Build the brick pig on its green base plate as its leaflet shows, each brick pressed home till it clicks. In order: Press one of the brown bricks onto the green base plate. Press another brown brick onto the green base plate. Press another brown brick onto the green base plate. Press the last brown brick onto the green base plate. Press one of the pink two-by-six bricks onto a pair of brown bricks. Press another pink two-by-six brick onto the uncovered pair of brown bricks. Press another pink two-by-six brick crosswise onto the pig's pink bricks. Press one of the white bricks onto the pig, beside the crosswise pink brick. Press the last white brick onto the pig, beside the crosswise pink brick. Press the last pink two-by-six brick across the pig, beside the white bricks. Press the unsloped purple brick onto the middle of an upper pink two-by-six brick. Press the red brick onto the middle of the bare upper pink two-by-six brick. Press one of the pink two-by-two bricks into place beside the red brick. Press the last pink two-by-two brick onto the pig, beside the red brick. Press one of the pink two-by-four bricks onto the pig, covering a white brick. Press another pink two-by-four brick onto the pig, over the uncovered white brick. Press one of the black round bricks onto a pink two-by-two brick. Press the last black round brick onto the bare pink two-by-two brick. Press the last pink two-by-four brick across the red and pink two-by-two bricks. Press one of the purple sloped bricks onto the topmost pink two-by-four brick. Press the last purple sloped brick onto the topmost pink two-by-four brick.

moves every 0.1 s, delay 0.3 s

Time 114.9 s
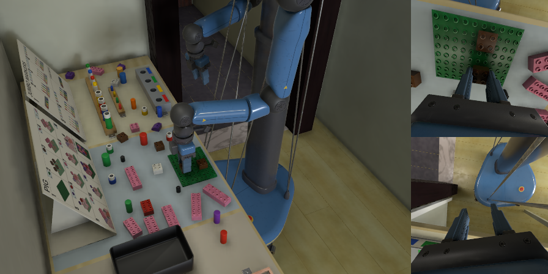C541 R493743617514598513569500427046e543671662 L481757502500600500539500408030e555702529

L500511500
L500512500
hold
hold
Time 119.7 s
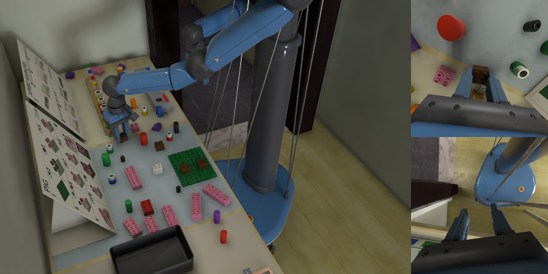C541 R494743617514598513569500427046e543671662 L419760544500600500426500432030e494675537

L500491499
L501481498500499500500
L506476490500492500500
L514476480500485500500
L519478476500482500500
L522480476500481500500
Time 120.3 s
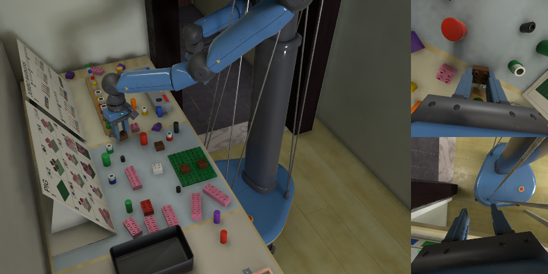C541 R493743617514598513569500427046e543671662 L419756544500600500427500432030e497677537

L526484478500480500500
L531488481499481500500
L535493484499481499500
L539497487500481499500
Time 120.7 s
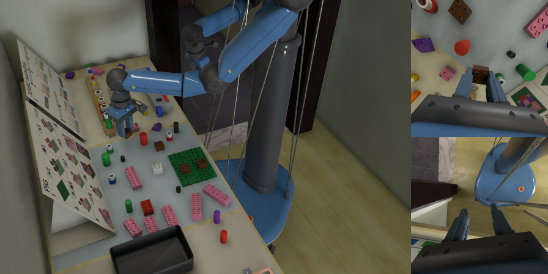C541 R494743616514598513569500427046e543671662 L427746535499600500446499416030e507686532

L541501489500481500500
L543504491500481500500
L544506493500481500500
L545507494500481499500
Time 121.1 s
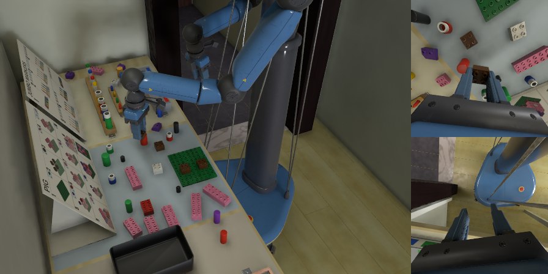C541 R493743617514598513569500427046e543671662 L442743528499600499472499404030e522694530

L545509495501481499500
L545511495501482500500
L543512495500483500500
L540513496500484499500
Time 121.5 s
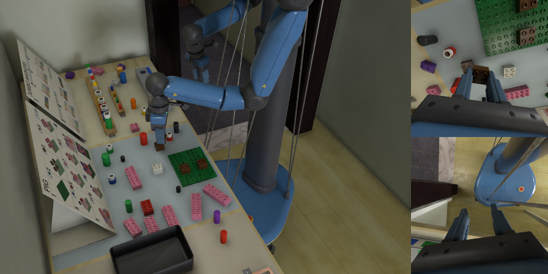C541 R494743616514598513569500427046e543671662 L462745525499600499501499400030e541700530

L533513498500487499500
L525511498500490500500
L517508499500493500500
L510505499500496499500
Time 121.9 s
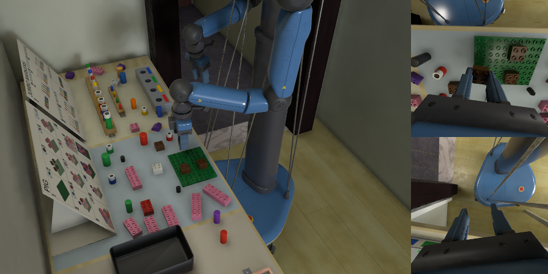C541 R494743617514598513569500427046e543671662 L481750523500600500528500404030e560702531

L505503500
L501501500
hold
hold
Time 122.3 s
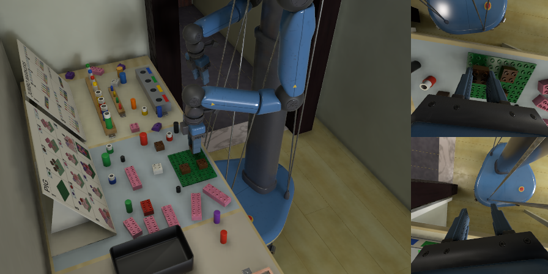C541 R494743617514598513569500427046e543671662 L489754523500600500538500408030e568702532

L500503500500500501500
L499507500
L499507500
L499505500
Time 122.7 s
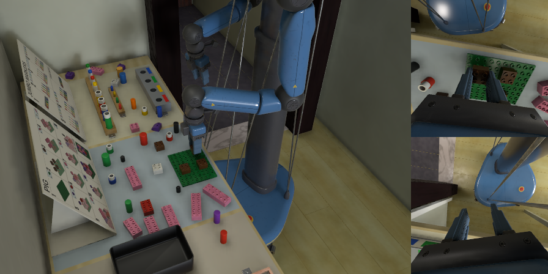C541 R493743617514598513569500427046e543671662 L489754523501600500539500408030e568702532

L500505500
L500505500
L500506500
L500509500
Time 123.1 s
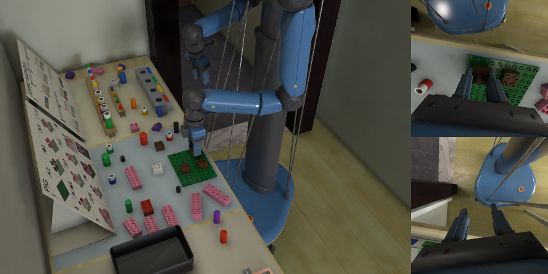C541 R494743617514598513569500427046e543671662 L489757523500600500539500408030e568702532

L500511500
L500511500
L500512500
hold
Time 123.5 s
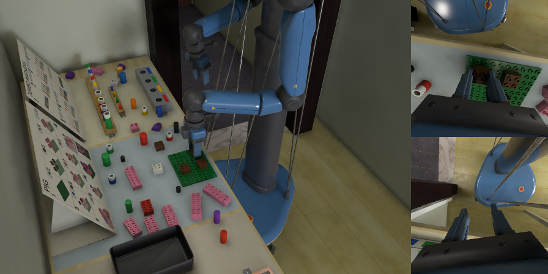C541 R494743617514598513569500427046e543671662 L489759523500600500539500408030e568702532

hold
L500507500500500501510
L500502500500500501509
L500501500
hold
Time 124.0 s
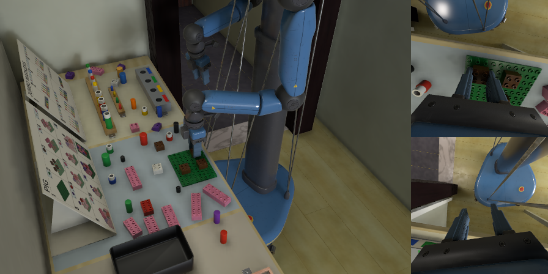C541 R494743617514598513569500427046e543671662 L489759523500600500539500408030e568702532

L501499500500500500500
L501497500
L500487500
L496477501500500500506
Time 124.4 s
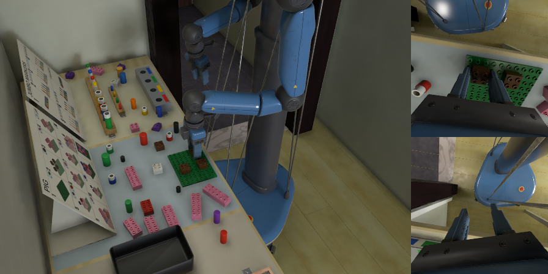C541 R493743616514598513569500427046e543671662 L489759523500600500539500408039e568702532

L478477506
L459484511
L450492513500501500500
L450499514
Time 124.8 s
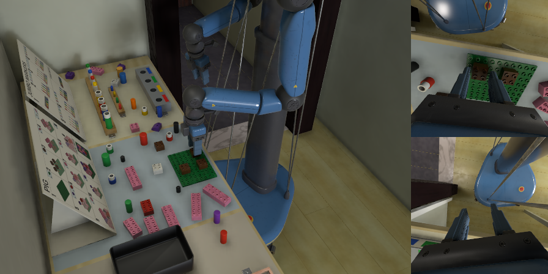C541 R494743617514598513569500427046e543671662 L488754523500600500539500408039e568702532

L456505514
L463508513
L474508510
L483507507
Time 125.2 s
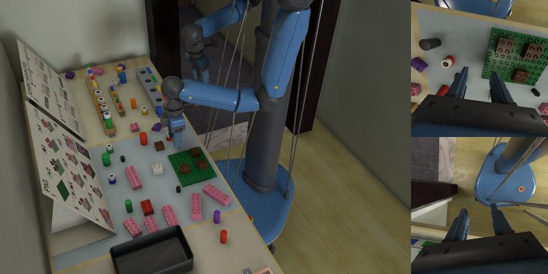C541 R493743617514598513569500427046e543671662 L469750528500600500538500407045e548702530

L492504503
L498501501
hold
hold
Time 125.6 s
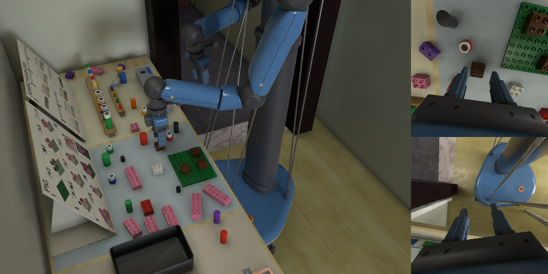C541 R493743617514598513569500427046e543671662 L456753532500600500538500407045e536699531

L500510500
L500519500500501499460
L501517500500501499460
L500510500500500500460
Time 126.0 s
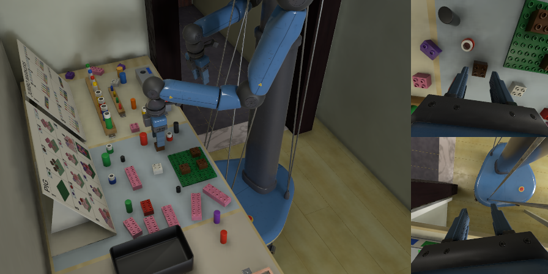C541 R494743617514598513569500427046e543671662 L456753532500600500538500407045e536699531

L500505500
L500501500500500500460
hold
hold
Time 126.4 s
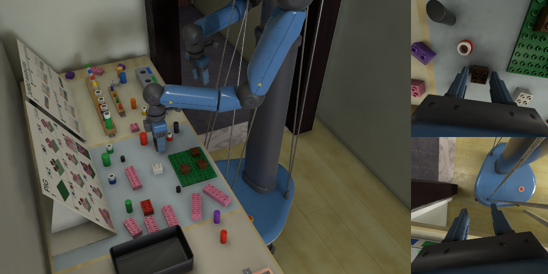C541 R493743617514598513569500427046e543671662 L456760532501600500537500407041e535699531

hold
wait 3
L500490500
L502481498
L514478487
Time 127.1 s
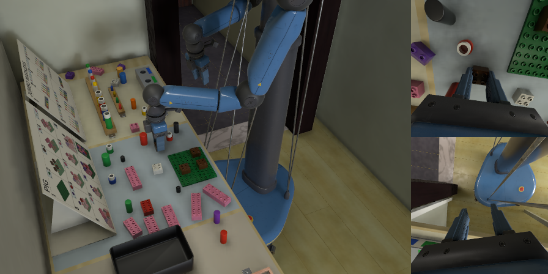C541 R493743617514598513569500427046e543671662 L456760532501600500537500407030e535699531

L526480476500499500500
L531488472
L531498474
L525506479
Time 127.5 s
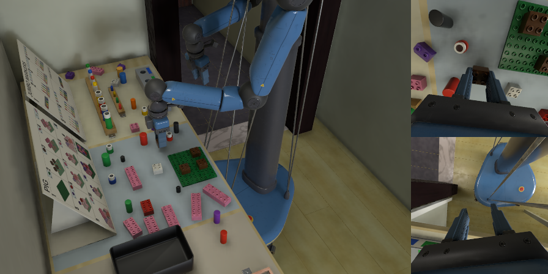C541 R493743617514598513569500427046e543671662 L459753529500600500537500407030e538700531

L518509484500499500500
L512508490
L507506495
L503503497
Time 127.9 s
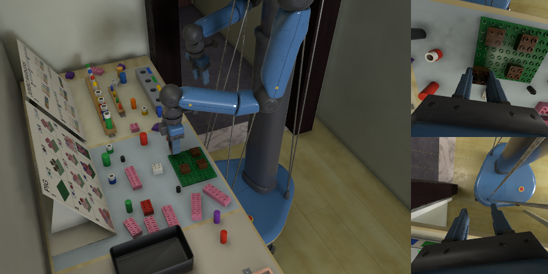C541 R494743616514598513569500427046e543671662 L472752519500600500538500408030e549702530

hold
hold
hold
L500503501
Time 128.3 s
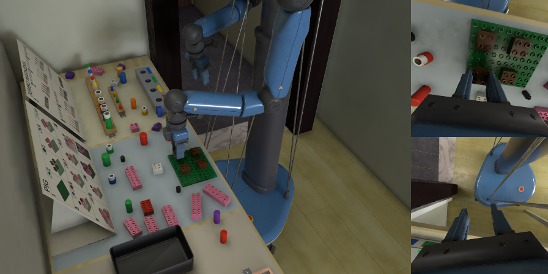C541 R494743617514598513569500427046e543671662 L474754516500600500539500408030e553702530

L500507501
L500507500
L500505500500500499500
L500505500
L500505500
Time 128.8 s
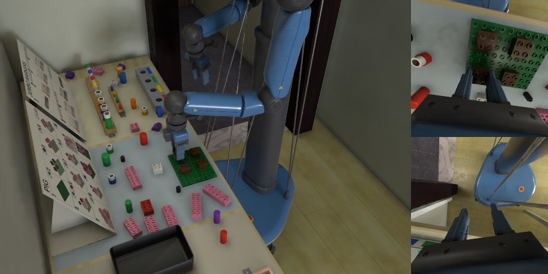C541 R493743617514598513569500427046e543671662 L474756517500600500539500408030e553702530

L500506500
L501509500
L500511500
L500511500500500500500
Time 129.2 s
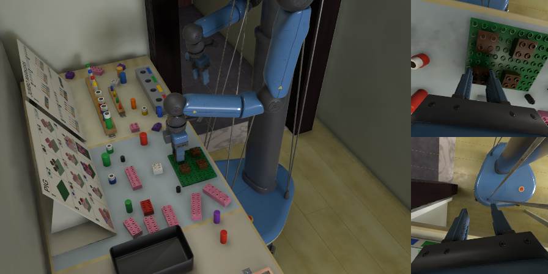C541 R494743617514598513569500427046e543671662 L474758517501600500539500408030e553702530

L501512500
hold
hold
L501514500500500499500
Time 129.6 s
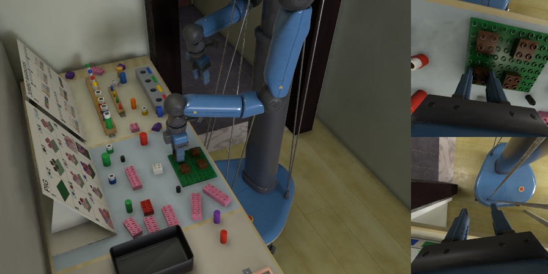C541 R494743617514598513569500427046e543671662 L474759517500600500539500408030e552702530

L501516500
L501516500501500499500
hold
hold
